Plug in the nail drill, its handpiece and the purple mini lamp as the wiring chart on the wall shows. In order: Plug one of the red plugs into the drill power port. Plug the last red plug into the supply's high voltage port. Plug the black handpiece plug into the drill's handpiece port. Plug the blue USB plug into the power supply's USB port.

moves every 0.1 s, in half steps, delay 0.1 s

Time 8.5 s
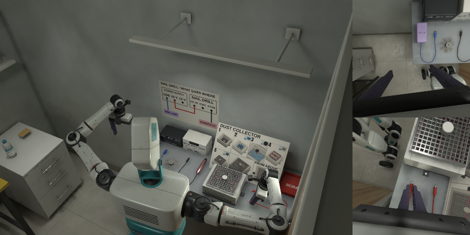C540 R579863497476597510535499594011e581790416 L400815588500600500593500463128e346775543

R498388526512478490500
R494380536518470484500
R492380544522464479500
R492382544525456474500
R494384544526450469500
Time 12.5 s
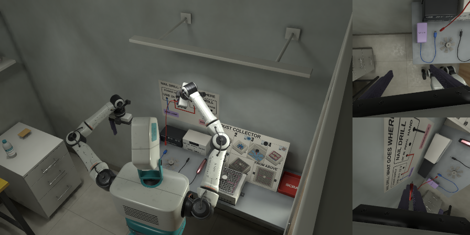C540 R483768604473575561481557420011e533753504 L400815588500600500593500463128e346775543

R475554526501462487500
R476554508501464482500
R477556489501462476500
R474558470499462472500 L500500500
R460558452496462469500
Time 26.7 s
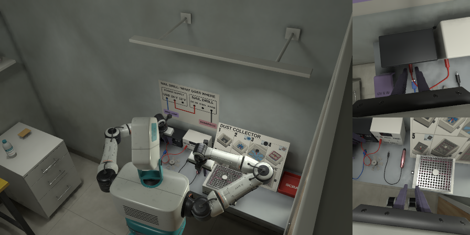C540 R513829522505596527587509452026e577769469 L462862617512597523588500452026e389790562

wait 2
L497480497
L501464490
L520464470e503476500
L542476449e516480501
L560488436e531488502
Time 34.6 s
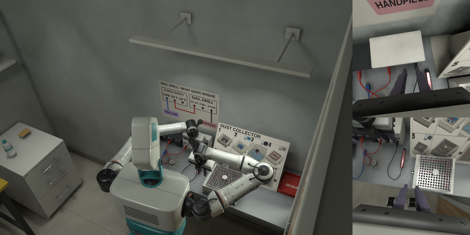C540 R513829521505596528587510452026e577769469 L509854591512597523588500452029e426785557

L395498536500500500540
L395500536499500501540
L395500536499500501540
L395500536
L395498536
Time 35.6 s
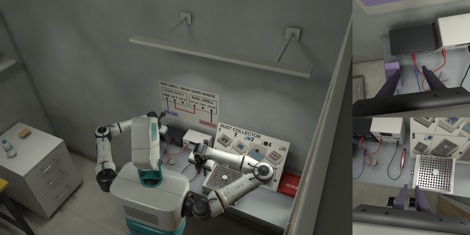C540 R513829522505596527587510452026e577769469 L450851611512597523588500453075e375785560

L433504522
L457502514
L479502508
hold
L500500500
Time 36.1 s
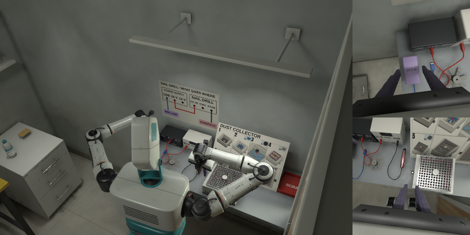C540 R513829522505596527587509452026e577769469 L434852616512597523588500452075e365786556

hold
hold
hold
L500514500e499496499
L500528500499502499500
L501536501
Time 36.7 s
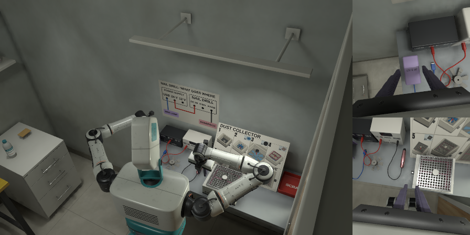C540 R513829522505596527587509452026e577769469 L434853616512597523588501453075e365785556

L500536500500502500500
L500530500
L500520500
L500510500
hold
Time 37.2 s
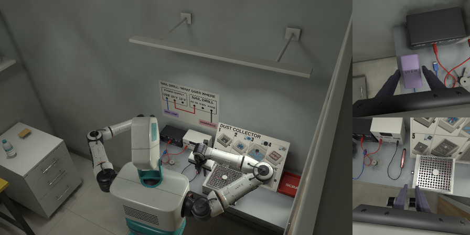C540 R513829522505596527587509452026e577769469 L434862616512597522587500451075e366789557

hold
L499500501500500500480
hold
L500500500
hold
hold
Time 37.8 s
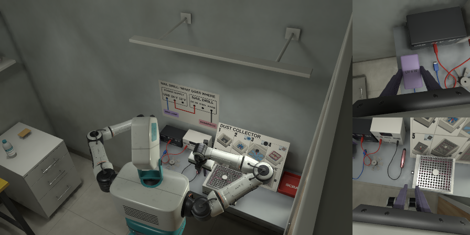C540 R513829522505596527587509452026e577769469 L434862616513597522587500451061e366789557

hold
L500500500500500500495
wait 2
L490492505500498500500
L482488510500496500500
L481494512
L485508508500498500517
L490510505
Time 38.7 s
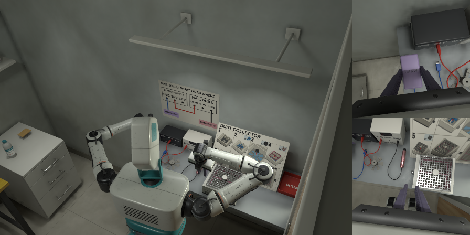C540 R513829522505596527587509452026e577769469 L431861618512597523588500453059e364788556

hold
hold
hold
hold
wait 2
L500480497
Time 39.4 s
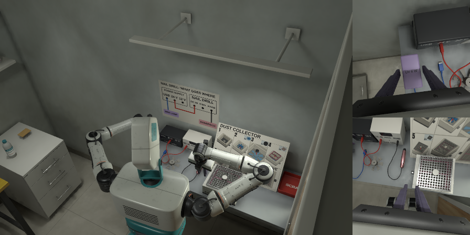C540 R513829522505596527587509452026e577769469 L430862619512597523588500453076e364789556

L501462493500500500460
L518452484500500500460
L540458472500500500460
L565476463
L582500456500502500470
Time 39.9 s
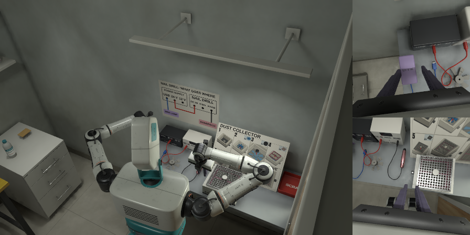C540 R513829522505596527587509452026e577769469 L434853615512597523589500454060e365785556

L583518455
L571528460
L550528470
L531522482
L515512492
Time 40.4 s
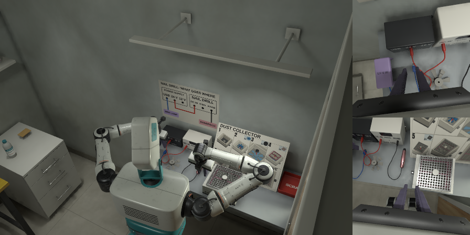C540 R513829522505596527587509452026e577769469 L453857604512597523588501453030e376787560

L506504497
hold
hold
hold
L486504506500500500496
L475510512500502500500
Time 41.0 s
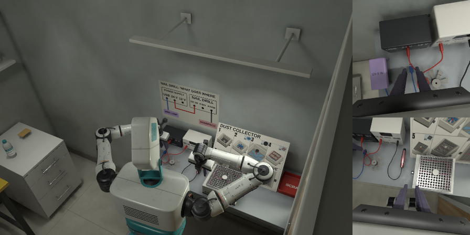C540 R513829522505596527587509452026e577769469 L455858603512597523588500453030e377787560

L475520512
L483528509500500500506e490504496
L494532503
L506530497
L518524490
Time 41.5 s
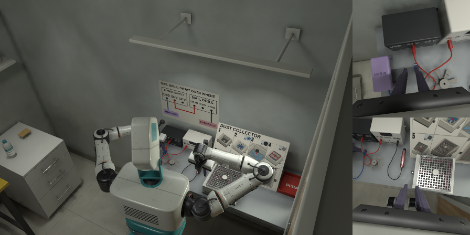C540 R513829522505596527587509452026e577769469 L451863606512597523588500452026e374789560

L526516486
L518516490
L507518496
L501514499
hold
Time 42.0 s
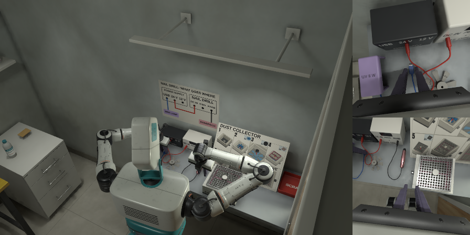C540 R513829522505596527587509452026e577769469 L455870603512597523588500452026e378791560

hold
L500500500500502500474
hold
hold
hold
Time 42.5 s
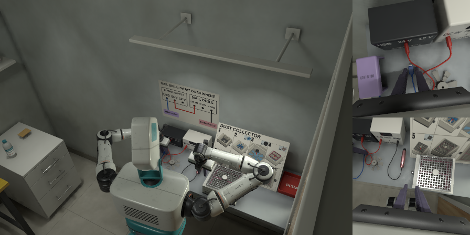C540 R513829522505596527587509452026e577769469 L455870603512597523587500451026e378792560

hold
hold
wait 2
L486494509
L471488519
L467478538
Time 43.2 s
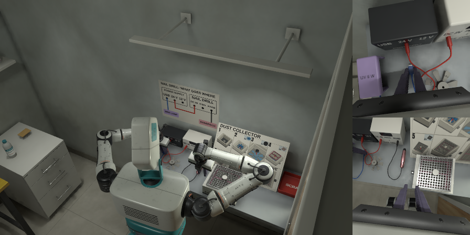C540 R513829522505596527587509452026e577769469 L454870604512597523587500452016e377792560

L471472552
L482468560500498500500
L492470558
L502480548
L508492532
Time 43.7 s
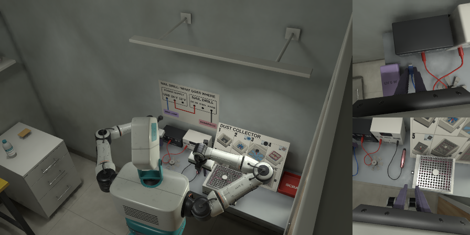C540 R513829522505596527587509452026e577769469 L447863617512597522588500452016e377790560

L506498517
hold
hold
hold
hold
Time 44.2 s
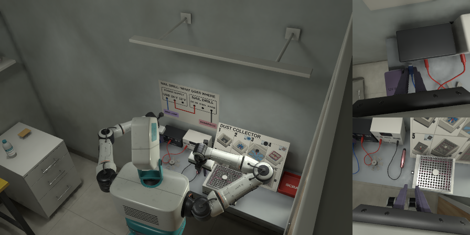C540 R513829522505596527587509452026e577769469 L449862622512597523588500452016e380789561

L502500504
L505500510
L507500512
L509500511
L509500514
L509500517
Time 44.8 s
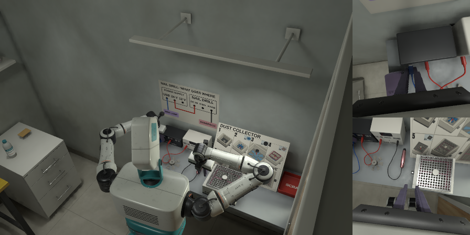C540 R513829522505596527587509452026e577769469 L450862623512597523588500452016e383790562

L509500520
L509500520
hold
hold
L502502504
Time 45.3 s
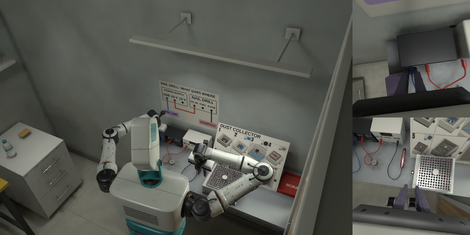C540 R513829521505596528587509452026e577769469 L450862625511597521588500452016e386790562

L498502496
L497500494
L498500496
hold
hold
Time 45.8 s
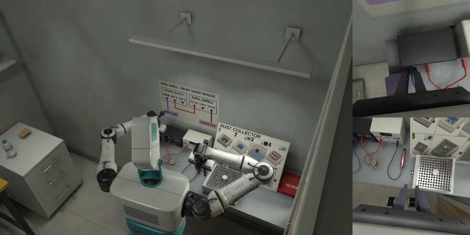C540 R513829522505596527587509452026e577769469 L450862625513596523588500452016e384790562

L498500496497500500514
hold
hold
hold
hold
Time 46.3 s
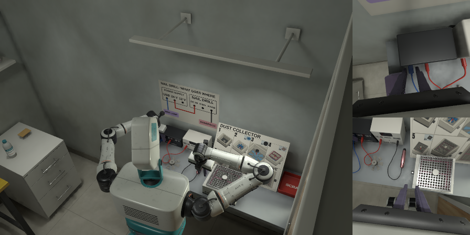C540 R513829522505596527587509452026e577769469 L450862625513597522588500452030e384790562

hold
L500490497
L497472494
L491452486
L485438472
L477430457
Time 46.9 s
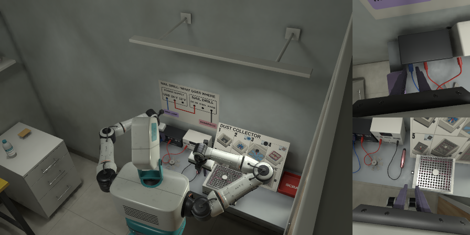C540 R513829522505596527587509452026e577769469 L449856623513597522588500452030e382787561

L470428444
L465434437
L465440437e447470478
L471448446
L479460461
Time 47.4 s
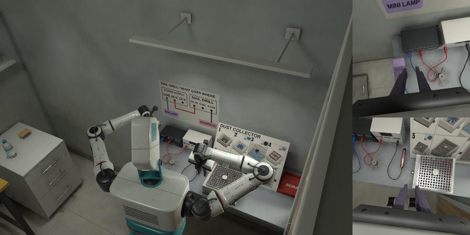C540 R513829522505596527587509452026e577769469 L441838609513596523588500452030e367779557

L487478476
L494492489
hold
hold
hold
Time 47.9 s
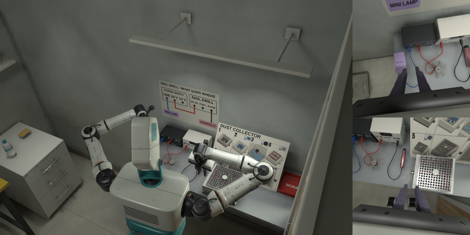C540 R513829522505596527587509452026e577769469 L438832603513597523588500452030e363777554

hold
L500500500
hold
hold
hold
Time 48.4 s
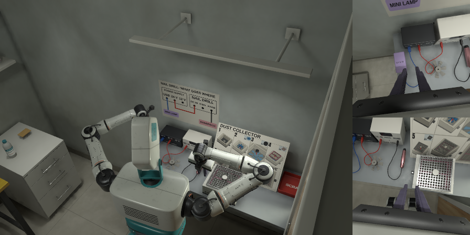C540 R513829522505596527587509452026e577769469 L438832603512597522588500452030e363777554

hold
hold
hold
hold
hold
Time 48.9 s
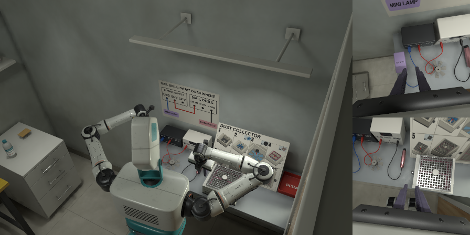C540 R513829522505596527587509452026e577769469 L438832603512597522588500452030e363777554

done
